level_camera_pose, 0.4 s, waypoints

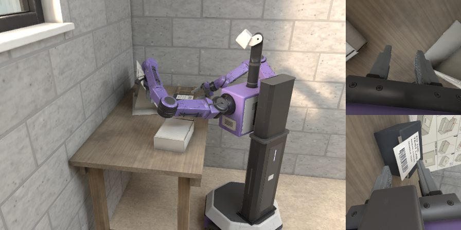R 156 707 1820, -85 50 14, -49 -87 9, 50. L -132 648 1593, 0 100 0, -50 0 87, 44. Base. Camera 801, 0 43 90, 100 0 0
R539677705415550514451413509050 L467662648500600500450500587044 B500500500

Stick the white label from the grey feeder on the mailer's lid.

R535678705415550514451413509050
